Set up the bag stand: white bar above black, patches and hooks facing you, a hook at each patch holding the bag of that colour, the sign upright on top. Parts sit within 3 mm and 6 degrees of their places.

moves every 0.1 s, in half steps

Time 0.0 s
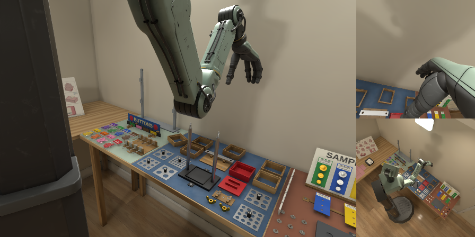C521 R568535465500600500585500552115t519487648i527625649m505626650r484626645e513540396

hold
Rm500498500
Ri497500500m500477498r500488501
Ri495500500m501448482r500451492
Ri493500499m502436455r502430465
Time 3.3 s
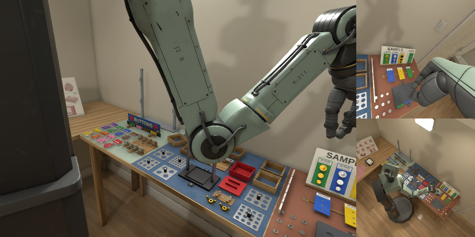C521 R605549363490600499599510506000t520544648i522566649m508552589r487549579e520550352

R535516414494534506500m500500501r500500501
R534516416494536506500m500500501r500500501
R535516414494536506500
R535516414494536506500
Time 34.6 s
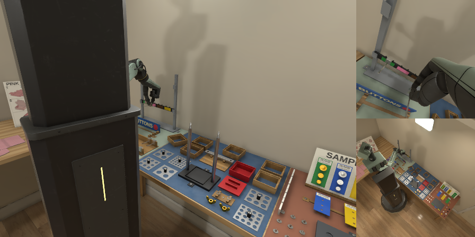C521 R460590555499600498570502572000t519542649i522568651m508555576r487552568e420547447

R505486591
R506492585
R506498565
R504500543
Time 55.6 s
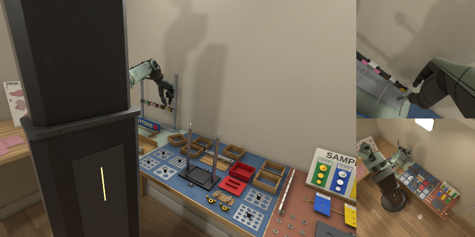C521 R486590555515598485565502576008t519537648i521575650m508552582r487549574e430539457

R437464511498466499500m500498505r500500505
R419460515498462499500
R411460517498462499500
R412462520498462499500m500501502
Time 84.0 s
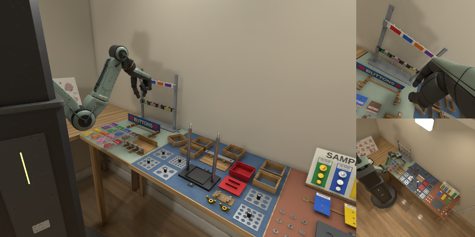C521 R450572517503600504570495571007t520538649i521575650m507552590r487549580e394584458

R469568428496500503500
R468572433
R471574436496498503500
R471576441
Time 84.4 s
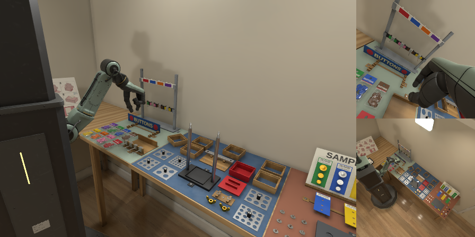C521 R444586504502600502570497571007t520538649i521575650m507552590r487549580e380595443

R471580445498500504500
R474582452496500503500
R477574462496498503500
R485558478
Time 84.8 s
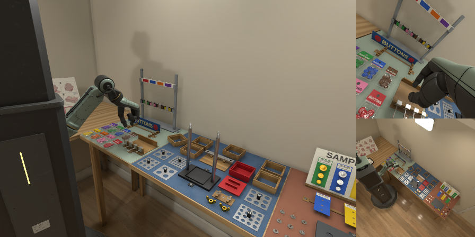C521 R438605492500600501569500572007t520538649i521575650m507552590r487549580e365600430

R492538489
hold
hold
R500500500
hold
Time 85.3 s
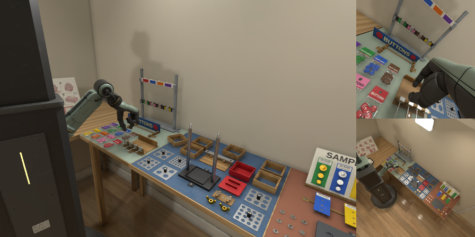C521 R437608491500600500569500572007t520538649i521575650m507552590r487549580e361601427

R498506499
R497522496
R495542493
R493562492
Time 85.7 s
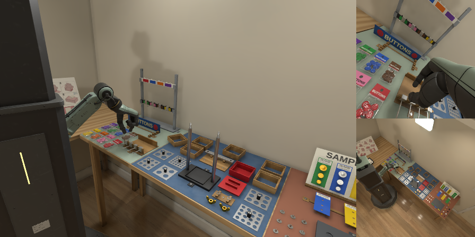C521 R436614491500600500569500572007t520538649i521575650m507552590r487549580e358601425

R493568492
R496556495
R498536499
R500516500
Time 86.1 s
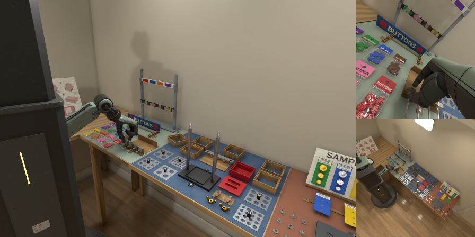C521 R435626490500600500569500572007t520538649i521575650m507552590r487549580e351601421

hold
hold
Rt500503500i500499500
Rt500505500i500497500
Rt500505500
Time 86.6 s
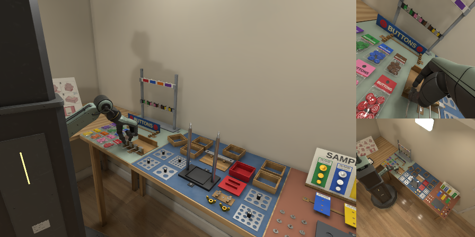C521 R435626490500600500569500572005t520540649i521574650m507552590r487549580e351601421

Rt500501500i500497501
Rt500499500i500496501
Ri500495500
Ri501493500
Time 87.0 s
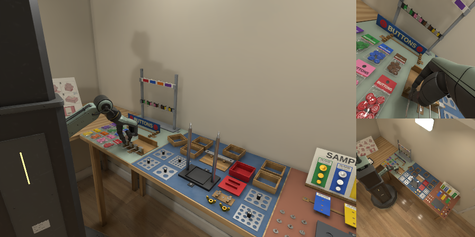C521 R435626490500600500569500572002t520540649i521570651m507552590r487549580e351602421

Rt500503499i501496499
Rt500508498i501492497m500500498r500500498
Rt501513496i502488495m501500496r500500496
R500494500t501514496i502487495
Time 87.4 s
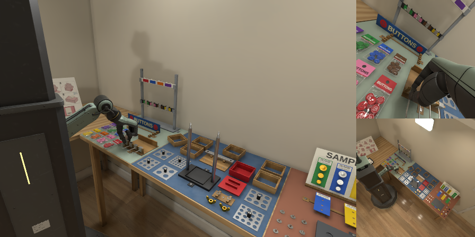C521 R435626490500600500569500572001t520541649i522568651m507552588r487549579e351602421

R500476500t501514496i502486495m500500496r500500496
R501458503t501513496m500500496r500500497
R501450510m500500496r500500497
R505444523499500502500t502513496m500500496r500501497
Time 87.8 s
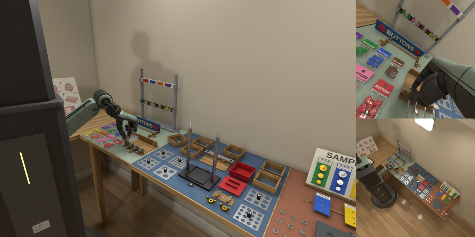C521 R435620490500600500569500572000t519541648i522568650m508553583r487549574e355601423

R507436542
R510426558m500500496r500501497
R510424565
R509426567m500501497r500501497
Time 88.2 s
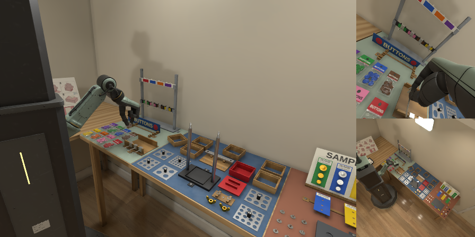C521 R438603502500600500569500572000t519541648i522568650m508553578r487550570e368599435

R510428569
R511428572
R511430572
R510432574
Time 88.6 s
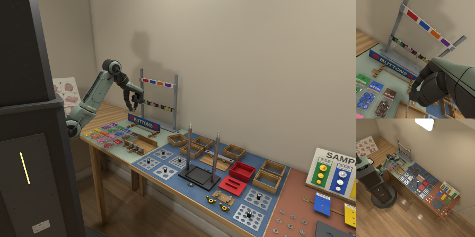C521 R440587518499600500569501572000t519541648i522568650m508554577r487551568e381592451

R511436576500500500500
R510438578
R509438580
R509440580
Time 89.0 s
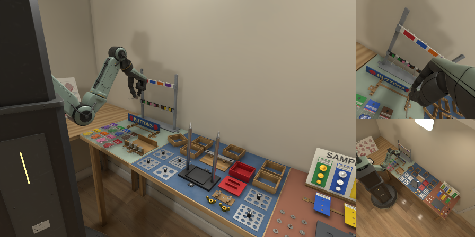C521 R442574533499600499569501572000t519541648i522568650m508554577r487551568e390581469

R511444581
R509446584
R509448584
R509450587
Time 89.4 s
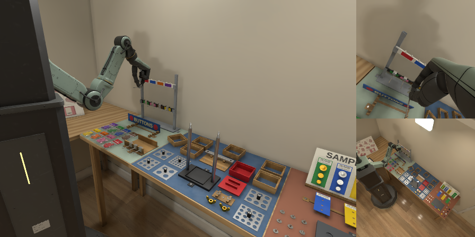C521 R444560554499600499569502572000t519541648i522568650m508554577r487551568e395567484

R510454590
R510460590500500500500
R510466590
R511476581
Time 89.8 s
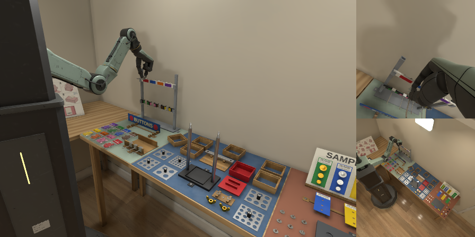C521 R446551575498600497569503572000t519541648i522568650m508554577r487551568e397550497

R509490559
R506498535
R503502515
hold
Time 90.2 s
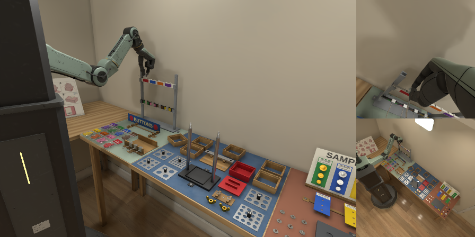C521 R448550584498600498569503572000t519541648i522568650m508554577r487551568e397544501

hold
hold
hold
hold
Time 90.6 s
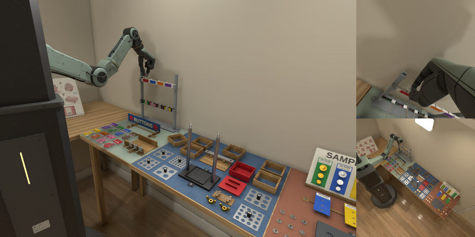C521 R448550584499600499569502572000t519541648i522568650m508554577r487551568e397544500

R503498499
hold
hold
hold
R500512500
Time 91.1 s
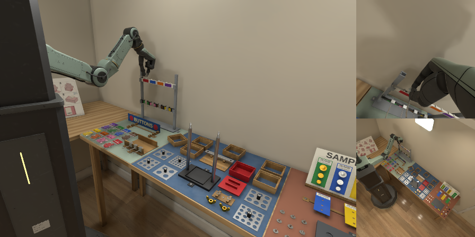C521 R448550584499600499569502572000t519541648i522568650m508554577r487551568e397544500

R501522503
R501526503
R499526502
R498524499
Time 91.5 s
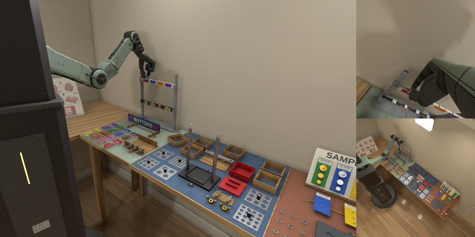C521 R448555584499600499569502572000t519541648i522568650m508554577r487551568e396547499

R498520499
hold
R500504500
hold
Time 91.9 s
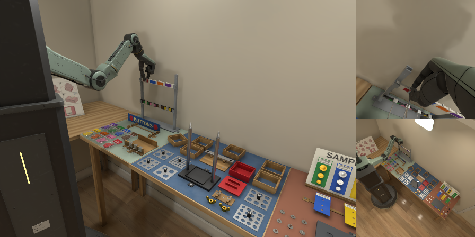C521 R448558584499600499569502572000t519541648i522568650m508554577r487551568e396548499

hold
R500500500
Rt503513496i502487495m500500499r500501499
Rt502507498i501493498r500501500
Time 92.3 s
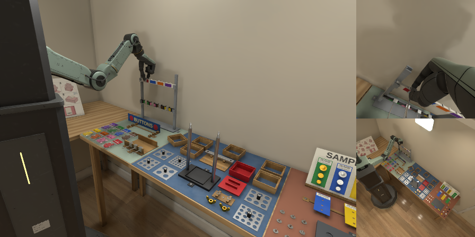C521 R448558584499600499569502572000t519541648i522568650m508554577r487551568e396548499

Rt499500500i500500501m500500501r500499500
Rt500499500i500501500m500500501r500499501
hold
Rt500499500i500500499
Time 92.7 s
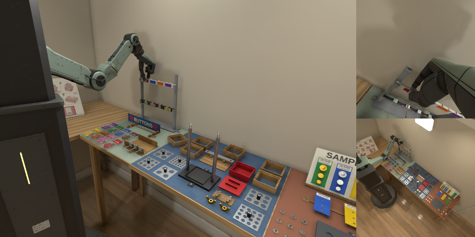C521 R448558584499600499569502572003t519539649i522569651m508554577r487551568e396548499

Rt500499500i500501500
Rt500495500i499506500
Rt500494500i499508500m500499506r500499505
Ri499505500m500500505r500499506
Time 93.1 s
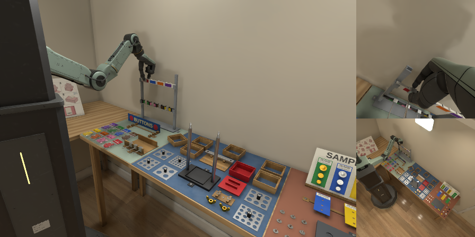C521 R448558584499600499569502572009t519535649i521574650m508553578r487550570e396548499

Rt500499500m500501505r500499507
R500490500m500501504r500499506
R500472500m500500503r500499505
R499462493t500501500m500500503
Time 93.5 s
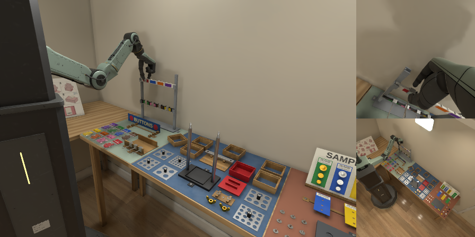C521 R448555584499600499569502572012t519534649i521576651m508554585r487549578e396547499

R500464484t500502500m500500503
R501476464t500502500
R504492438
R504510418m500499501
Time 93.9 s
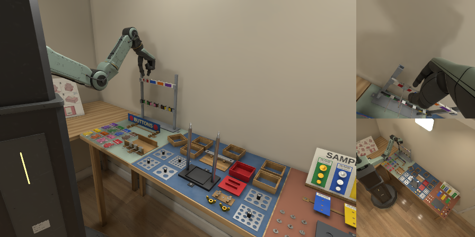C521 R449550576499600499569501572010t519536649i521576651m508554588r487548579e398549497

R502524408m500499501
R502534405m500499501
R501540407m500499501
R501544407
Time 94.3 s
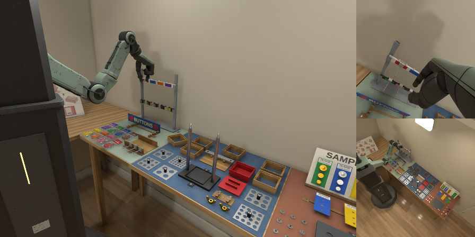C521 R449557556499600500569501572009t519536649i521576651m508553589r487548579e398563485

R502548408
R500550409
R499552410
R498554412
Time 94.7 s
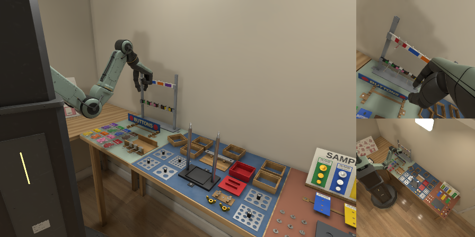C521 R449567536499600500569501572009t519536649i521576651m508552589r487548579e396577471

R497556414
R497556414500500500500
R498558417
R495560417
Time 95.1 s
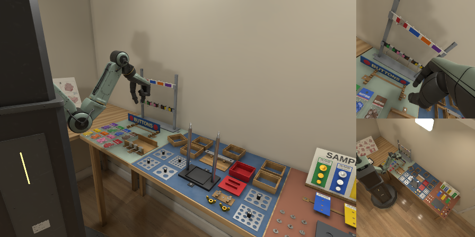C521 R448580517500600500569500572009t519536649i521576651m508552589r487548579e389588455

R494562419
R492564423
R491564424
R492566427
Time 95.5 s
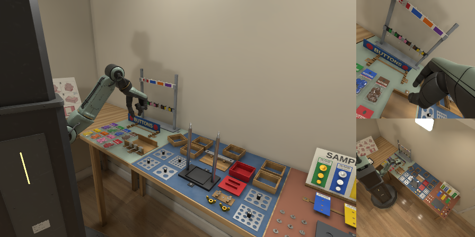C521 R447594499499600500569500572009t519536649i521576651m508552589r487548579e378596439

R490568431
R489560444
R491544463501502498500
R495526479
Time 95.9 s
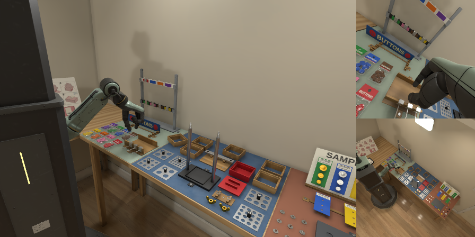C521 R445607487500600501570500572009t519536649i521576651m508552589r487548579e366600429

R498510492
hold
hold
R498518499
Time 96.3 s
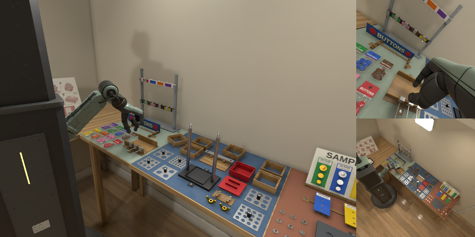C521 R444608485500600501570500571009t519536649i521576651m508552589r487548579e364600428

R496540495
R493558492
R494568490
R497560494
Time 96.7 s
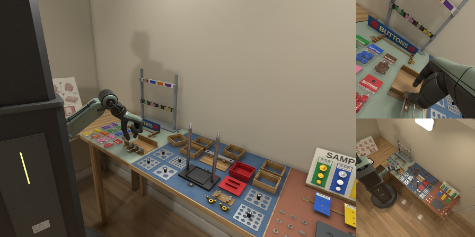C521 R443620484500600500570500572009t519536649i521576651m508552589r487548579e357601424

R498542499
R498522499498498499500
hold
hold
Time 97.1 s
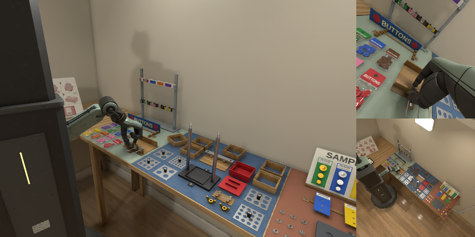C521 R443626484500600500569500572008t520537649i521576651m508552589r487548579e355601423

hold
Rt500503500i501495500
Rt500505500i501493500
Ri501493500
Rt500505500i501493500
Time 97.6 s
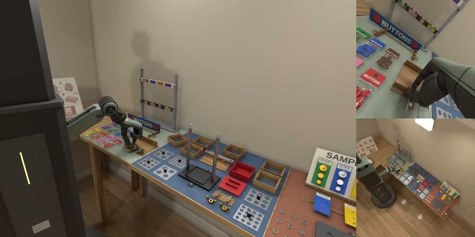C521 R443626484500600500569500572002t520540649i521570651m508552589r487548579e355601423

Rt500501500i500497499
Rt500505498i501493497m500500499r500500499
Rt501510497i502489496m500500496r500500497
Rt501513496i502486495r500500496
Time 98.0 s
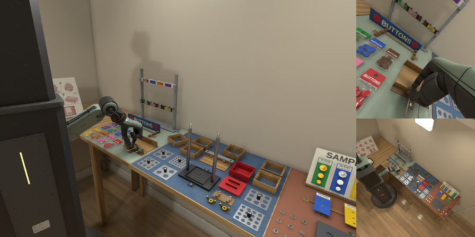C521 R443626484500600500569500572000t520541648i522568650m508552587r487548577e355601423

R500490500m500500496
R500472500i502486495m500500496r500500497
R500460504m500500496r500500497
R500456512m500500496r500500497
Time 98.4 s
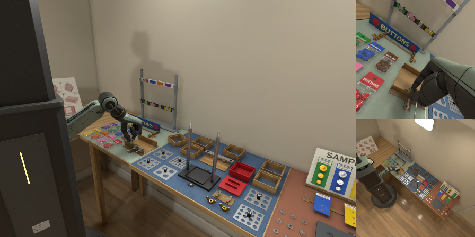C521 R443621484500600500569500572000t519542648i522568650m508552582r487548574e357601424

R504448525m500500496r500501497
R507436542
R509428555m500500497r500501497
R509424562
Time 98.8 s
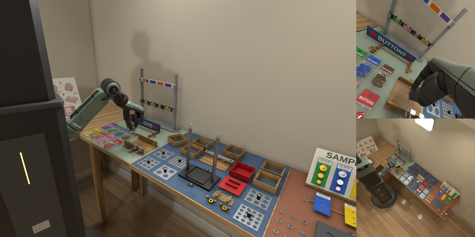C521 R444607493500600500569500572000t519542648i522568650m508552578r487550570e367600431

R508424564m500501498r500501498
R509426567
R511428568m500501499r500502499
R513430568
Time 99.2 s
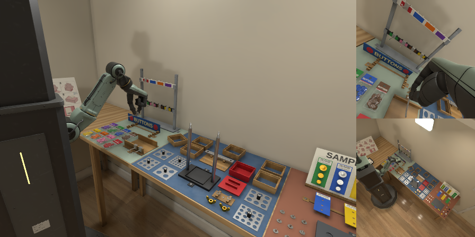C521 R447589509500600499569500572000t519542648i522568650m508554576r487551568e381594445

R514432571
R513432573
R513434573500500500500
R514436574
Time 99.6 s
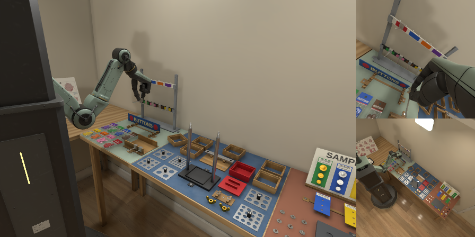C521 R449576524500600499569501572000t519542648i522568650m508554576r487552568e392584461

R517438578500500500500
R516442579
R516446579
R518448580
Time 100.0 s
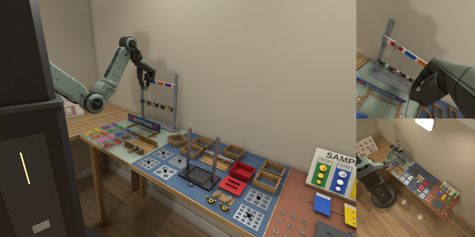C521 R454561544499600498569502572000t519542648i522568650m508554576r487552568e400570476

R518450585
R521454587
R521462587500500500500
R521468587
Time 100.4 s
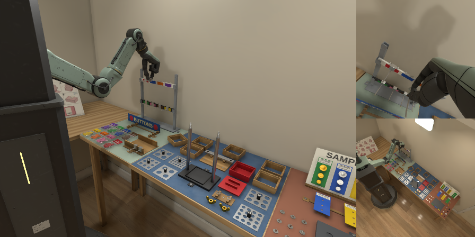C521 R458551563498600497569504572000t519542648i522568650m508554576r487552568e404555489

R522480573
R517492553
R511500531
R505502512
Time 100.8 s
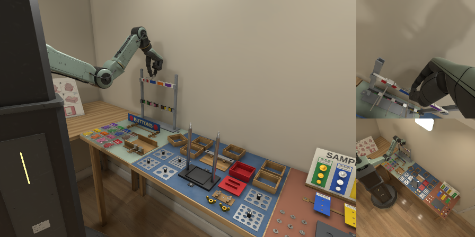C521 R461550573498600497569503572000t519542648i522568650m508554576r487552568e405544495

hold
hold
R502512501
R503524504
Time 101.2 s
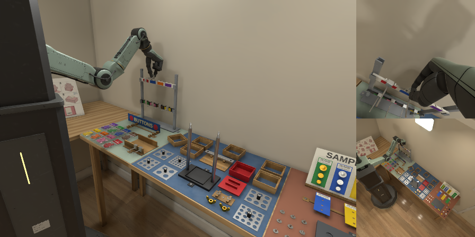C521 R461551574499600498569502572000t519542648i522568650m508554576r487552568e405545495

R501528503
R500526500
R500522500
R500518500
